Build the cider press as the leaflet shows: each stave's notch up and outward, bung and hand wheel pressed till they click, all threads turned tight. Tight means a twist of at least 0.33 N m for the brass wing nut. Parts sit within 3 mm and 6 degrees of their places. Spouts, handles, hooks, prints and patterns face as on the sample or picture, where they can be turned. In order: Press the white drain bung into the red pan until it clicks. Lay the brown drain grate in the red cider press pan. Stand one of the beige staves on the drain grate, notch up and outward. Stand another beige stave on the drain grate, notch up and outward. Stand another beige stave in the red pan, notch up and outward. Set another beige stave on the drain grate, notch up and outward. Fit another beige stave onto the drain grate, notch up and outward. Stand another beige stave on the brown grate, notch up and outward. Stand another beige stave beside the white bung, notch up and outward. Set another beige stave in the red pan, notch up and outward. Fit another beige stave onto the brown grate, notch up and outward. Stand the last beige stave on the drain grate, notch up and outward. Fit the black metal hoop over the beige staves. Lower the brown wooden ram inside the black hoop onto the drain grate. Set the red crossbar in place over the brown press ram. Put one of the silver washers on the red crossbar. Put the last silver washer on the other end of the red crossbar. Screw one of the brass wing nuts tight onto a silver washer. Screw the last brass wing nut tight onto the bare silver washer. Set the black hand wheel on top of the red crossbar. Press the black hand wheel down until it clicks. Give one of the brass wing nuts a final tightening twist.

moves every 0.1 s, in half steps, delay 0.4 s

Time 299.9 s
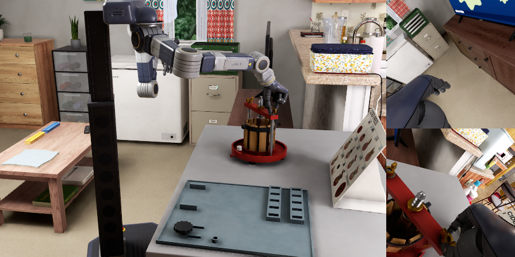C519 R584623668500600500579500562007t514531624i516560625m507545563r490543556l478542551e498565609 L468618841501600491469492405096t515512623i521394624m504394625r487393622l472396602e445627780

R534496547500518500500t501494500i500508500m500500502r500499501l500499501e549484533
R554500523500518500500t501490500i500512500m500501504r500499504l501498504e547490535
R563500494500518498500t501493500m500498507l500499503
R548500460500518498500t500496500i499506500m499498508r500499507l501498505
R524498440500518498500i499503500m499498507r500499505l500500503
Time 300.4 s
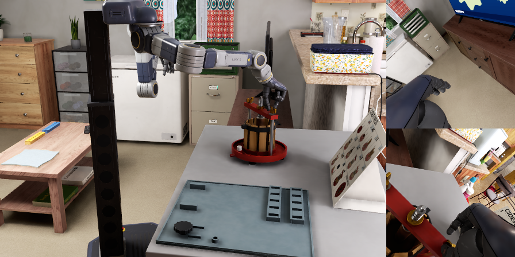C519 R584621674500600500585500552013t514526624i516563625m507545563r490543556l478542551e501561610 L468618841501600491469492405096t515512623i521394624m504394625r487393622l472396602e445627780

R488498437498518500500t496501500r500499505l500500503
R457500448498518500500r500500502l500500502
R440502478500518500500t494498500r500500502e463484470
R439502512500518500500
R462500543500518500500t499496500l501500501
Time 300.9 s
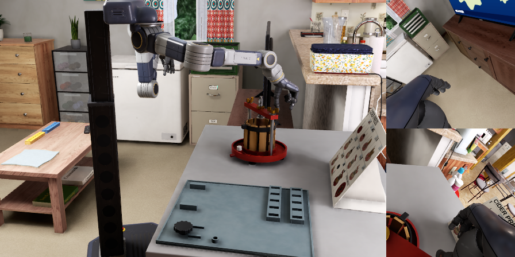C519 R596621669500600501593500537026t519518624i515575625m506543573r490541564l478540557e507560615 L468618841501600491469492405096t515512623i521394624m504394625r487393622l472396602e445627780

R491500557500518500500
R523500552500516500500t503498500
R547500535500518500500t505500500l500499501
R556500499500518500500t506502500e539500534
R549498468500518500500t506505500e520496518
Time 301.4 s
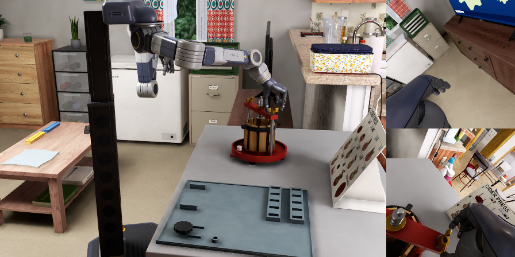C519 R585622669500600500598499520027t510517624i515576625m506543574r490541566l478540559e501558610 L468618841501600491469492405096t515512623i521394624m504394625r487393622l472396602e445627780

R525496444500518500500t503507500e498498498
R494498435500518500500t499509500e478500480
R463498444500518498500t496508500e467496471
R443502466500518500500t494504500
R440502502500518500500t493499500
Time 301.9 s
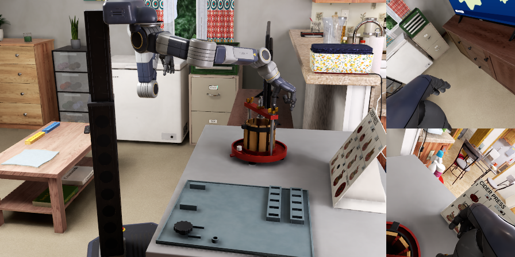C519 R596622670500600500600500503032t519512624i515576625m506543574r490541566l478539560e510558618 L468618841501600491469492405096t515512623i521394624m504394625r487393622l472396602e445627780

R451502533500518500500t495496500
R481502554498518500500t497494500
R511500557498516502500t500493501e550504543
R538500540500516502500t502494501e552500547
R555500513502518500500t505496501e542502542
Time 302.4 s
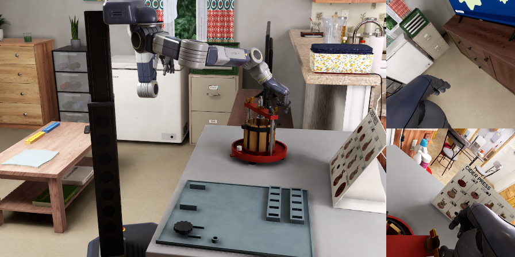C519 R586622663501600501599500486020t514525624i515576625m506543574r490541566l478539560e503558612 L468618841501600491469492405096t515512623i521394624m504394625r487393622l472396602e445627780

R550498477500518498500t506500500e526502527
R533498451500518498500t506504500e502500502
R500498438500518498500t503507500e484500482
R470498439500518500500t500508500e473496471
R447500461500518500500t496507499
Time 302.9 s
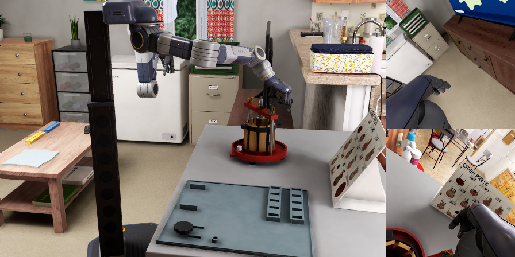C519 R592622671500600500596501471032t511513624i515576625m506543574r490541566l478539560e513559620 L468618841501600491469492405096t515512623i521394624m504394625r487393622l472396602e445627780

R437502490498518500500t493503499
R445502527t493499500
R469502555500502502500t494495500
R504502561t497493501e537500536
R535500552t499493501
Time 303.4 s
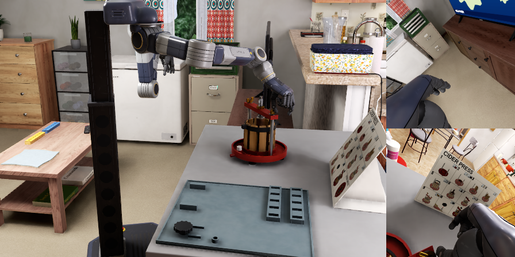C519 R589622659501600501588500453021t520523624i515576625m506543574r490541566l478539560e509558616 L468618841501600491469492405096t515512623i521394624m504394625r487393622l472396602e445627780

R552498523t502494501
R553500493t505498501
R536498461t507502500
R511498443t506505500e482494478
R485500448t503508499
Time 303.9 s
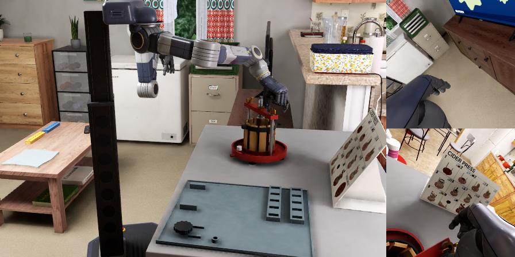C519 R589622670500600500587500451028t509516624i515576625m506543574r490541566l478539560e514559621 L468618841501600491469492405096t515512623i521394624m504394625r487393622l472396602e445627780

R468498461t497509499
R472488477t493507499
R485478491t491502500
R492476499t493499500
R494478503t496501501i500496501
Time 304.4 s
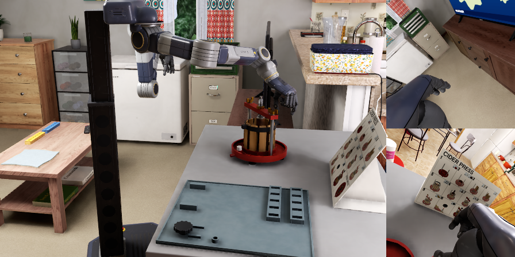C519 R594622661500600501587500451028t523517624i515576625m506543574r490541566l478539560e513559621 L468618841501600491469491405096t515512623i521394624m504394625r487393622l472396602e445627780

R482486518t500502500i500497500r500500499
R469494533t502507499i501492499m500500498r500500497l501501498e507494507
R462498541t501502500i500496500m500500501r500499500l501500500e507494507
R464498539t501501500i500497500
R478504524t501505499i501494499m500501499r500500499l500500499
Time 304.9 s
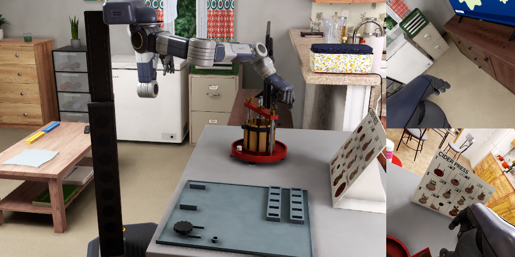C519 R590617659500600500587500451022t514522624i515574626m506543574r490541566l478539560e510557617 L468618841501600491469492405096t515512623i521394624m504394625r487393622l472396602e445627780

R491512509t500499500i500498499m500501501r500501500l499500500
R498518502t500504500i500495499m500500499r500501499l500500499
R498522500t499499501i499501501m500500501r500500501l500500501
R498522500t500505499i500496499m500500499r500500499l501500499
R498518500t500497501i499503501m500500501r500500501l500500501
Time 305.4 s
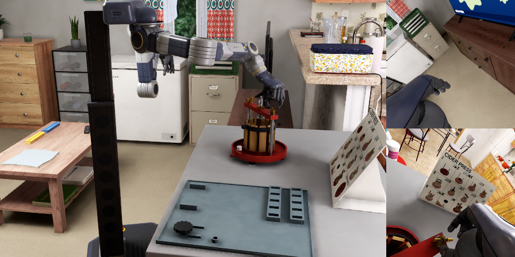C519 R583618668500600500587500451013t515527623i516567625m506543573r490540565l479539559e511557618 L468618841501600491469492405096t515512623i521394624m504394625r487393622l472396602e445627780

hold
Rt500496501l500500501
hold
R498500500
R498500500500502500500t500506500i500495500
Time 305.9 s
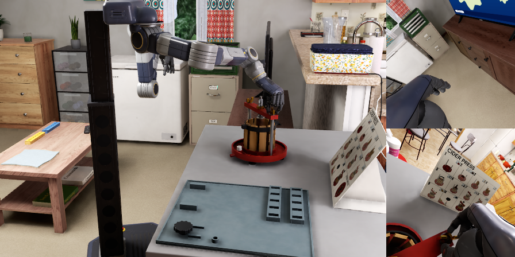C519 R583624668500600500587500451012t515528624i515567625m506543573r490540565l479539559e511560619 L468618841501600491469492405096t515512623i521394624m504394625r487393622l472396602e445627780

R498498500500516500500i500494500e513498513
R498498500500528500500t500506500i500494500
R498498500500520500500t500505500i501493500
R500500500500512498500t500501500i500497500
R498500500500526500500t502511496i502488496m500500499r500500499l500500499
R498500502500548500500t503523491i503479491m500500497r500500497l501500497e532504539
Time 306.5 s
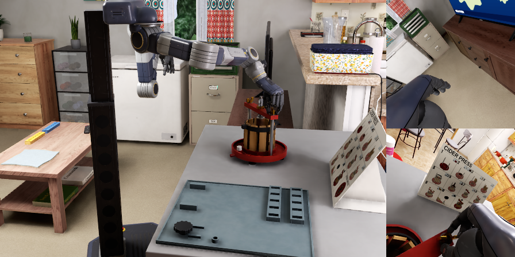C519 R583623667500600500583500444009t515530625i515565626m506543574r490540566l479539560e512560620 L468618841501600491469492405096t515512623i521394624m504394625r487393622l472396602e445627780

R500500502500568500500t504531487i505472487
R500498502500582500500t505527489i505475489m500500497r500500497l501501497
R500498502500590500500t508529488i505474488m500500497r500500497l501500497e541518574
R498498502500590500500t510529488m500500497l500500498
R498496502500578500500t511529488m500500497r500500497l500500498
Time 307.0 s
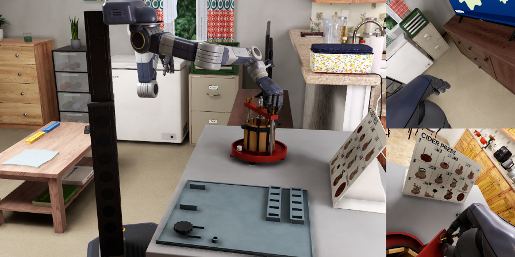C519 R583624667500600500562500421006t513531624i515561625m506543572r490540564l479539558e517561626 L468618841501600491469492405096t515512623i521394624m504394625r487393622l472396602e445627780

R500496500500560500500m500500497r500500497l500500498
R500498500500534500500
R500498500500512500500t511528488m500500497r499501498l500501498
hold
hold
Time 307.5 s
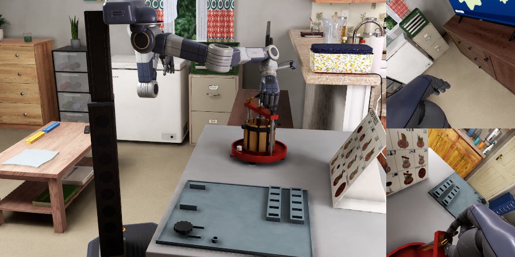C519 R583624668500600500490500401004t511533624i516561625m506544568r491540560l479539554e527566643 L468618841501600491469492405096t515512623i521394624m504394625r487393622l472396602e445627780

R502496500500492498500t508522492i503480492m500501499r500501499e500490496
R502496500500484498500t502508498i501493498m500501500r501500500
R502498498500480498500t499499500i500501500m500500501
R500498498500480500500t499498500i500501500r500499501
R500494500500484500500t499497500i500502500
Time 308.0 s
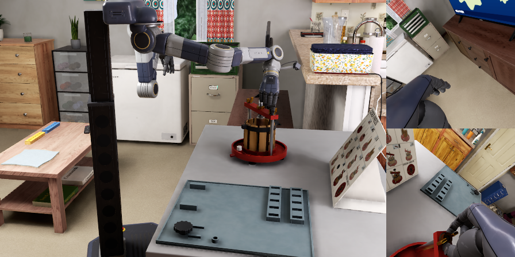C519 R583624668500600500481500402005t512533624i516561625m506544565r490541557l479540552e528567647 L468618841501600491469492405096t515512623i521394624m504394625r487393622l472396602e445627780

R500492500500490500500t500496500i500503500
Rt502494500i500505499m500499503r500500502l500500503
Rt503496500m500500505r500501504l500499503
Ri500502500m500500504r500501505l500499506
Rm500500502r500500503
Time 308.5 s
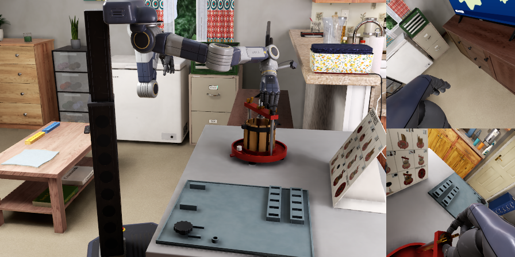C519 R583623668500600500495500400009t512530624i515564626m506544565r490540558l479540552e527566644 L468618841501600491469492405096t515512623i521394624m504394625r487393622l472396602e445627780

R498496500m500500502r500500502l500500504
R498488500m500500502r500500502
R498476500m500500504r500499503
R496472500t501504500i500495499m500500502r500499502l501500500e500482496
R496476500500492500500t501499501i499500500m500500502l501500500e501472492
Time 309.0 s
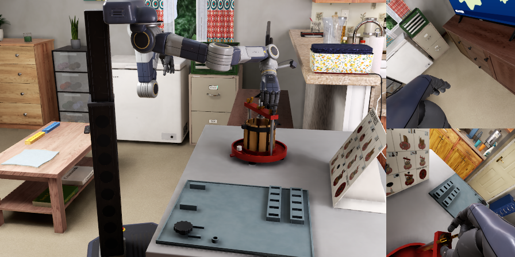C519 R583623668500600500497500400016t514525624i515569625m506543570r490541563l478539558e527565643 L468618841501600491469492405096t515512623i521394624m504394625r487393622l472396602e445627780

R498486498500456500500t501503500i500496499e489466467
R498494498500418500500t500498500i500502500e472468437
R496498498502398500500t500499500
R496500498502394500500
R496498500500396498500
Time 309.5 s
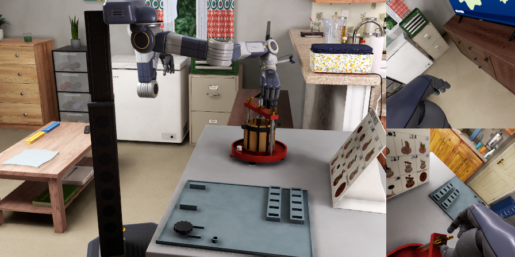C519 R583617668500600500504500400014t515526624i515567625m507543573r490540566l479539559e527561642 L468618841501600491469492405096t515512623i521394624m504394625r487393622l472396602e445627780

R498500502500396498500e435494428
R498500502500398500500
R498498500500400500500e437494446
R498498500502410500500
R500498498502422500500
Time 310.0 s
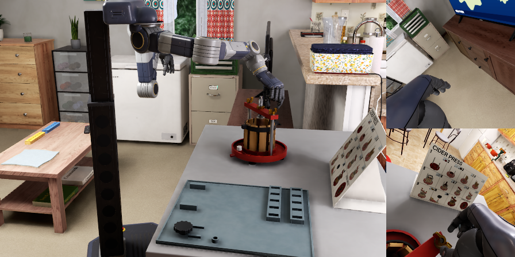C519 R583617668500600500583500445016t515525624i515568625m507543574r490540566l479539559e515556622 L468618841501600491469492405096t515512623i521394624m504394625r487393622l472396602e445627780

R500498498502428498500
R500498498500428498500
R500498500500428498500
R500498502500428500500
R498498502500422500500e522552524
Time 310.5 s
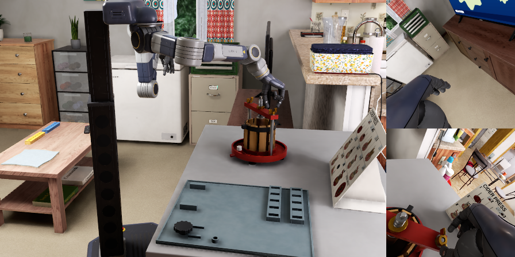C519 R583618668499600500597501526016t515525624i515568625m507543574r490540566l479539559e500555609 L468618841501600491469492405096t515512623i521394624m504394625r487393622l472396602e445627780

R498498500500416500500e535554537
R496500500500408500500
R496502502498400500500
R498502504500414498500
R498504502500442498500
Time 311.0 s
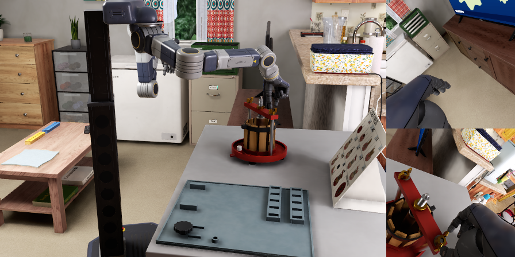C519 R583617667500600500558500582016t515525624i515568625m507543574r490540566l479539559e500565611 L468618841501600491469492405096t515512623i521394624m504394625r487393622l472396602e445627780

R496512500498470500500
R496520498
R496524498500498500500
R498520500e504502504
R498514500
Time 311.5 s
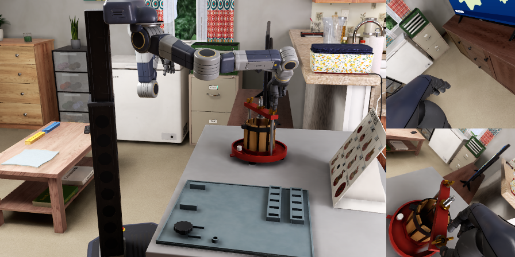C519 R583619668500600501490499600016t515525624i515568625m507543574r490540566l479539559e515569624 L468618841501600491469492405096t515512623i521394624m504394625r487393622l472396602e445627780

hold
hold
hold
R498498502500516500500t500505500i500497500
R498496502500528500500
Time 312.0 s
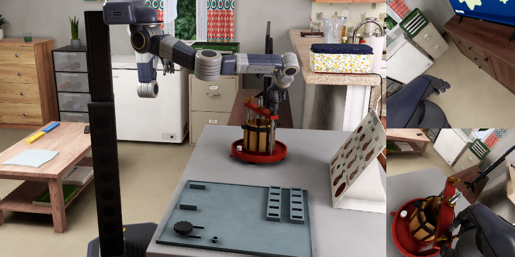C519 R583624667500600501488499599016t515525624i515568625m507543574r490540566l479539559e516570626 L468618841501600491469492405096t515512623i521394624m504394625r487393622l472396602e445627780

R498496500500522500500t500505500
R498498500500512500500t500504500i500497500
R498500500500522500500t500504500i500497500
R498500502500542498500t500499500i500497500
R498498500500558498500t500505498i500496499e456504460
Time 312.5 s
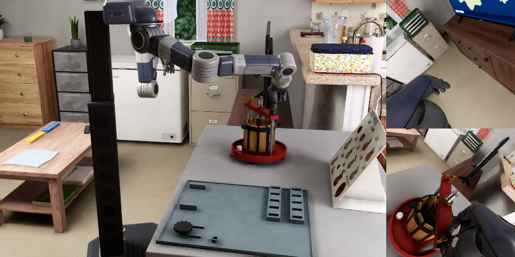C519 R583624668500600500498500600011t515528624i516566625m507543574r490540566l479539559e513571624 L468618841501600491469492405096t515512623i521394624m504394625r487393622l472396602e445627780

R496498500500568500500t502517494i502486495m500500498r500501498l500500498
R498498500500578500500t503527490i503478491m500500497r500500497
R498498500500584500500t503517495i502485495m500500497l501500497
R498496500500582500500t503512497i502490497m500500497r500500497
R498498502500580500500m500500497r500500497l501500498e483504490
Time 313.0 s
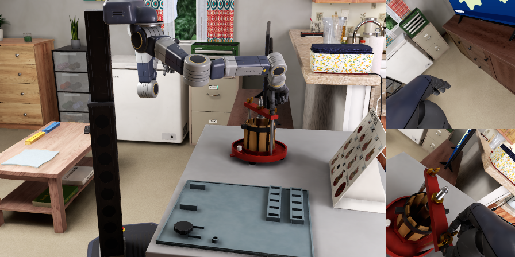C519 R583624668500600500530500595008t515530624i516564625m507543574r490540566l479539559e506573617 L468618841501600491469492405096t515512623i521394624m504394625r487393622l472396602e445627780

R498498502502578500500t504513496i501488496m500500497l500500498e491532505
R498498500502576500500t506517495i501485495m500500497r499500497l500500498
R500498500500572500500t508520494i502483494m500500497l500500498
R500496498498564498500t509522492i503480492m500500497r500501497l500500498
R500496496500548498500t511525490i504478491m500500497r500501498l500501498
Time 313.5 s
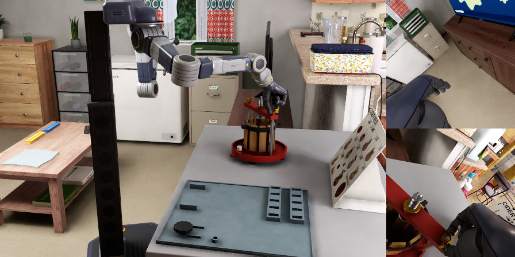C519 R583624668500600499586501551006t512532624i516563625m507543569r491540561l480540556e497571610 L468618841501600491469492405096t515512623i521394624m504394625r487393622l472396602e445627780

R500496496500524500500t512528488i503476489m500501498
Rt513528488m500501498r500501499l500501499
Rt511528488i497475488m500501499l500501499
Ri490479490r500501499
R502496504500510500500t512527489i491478489r499501499l500501499
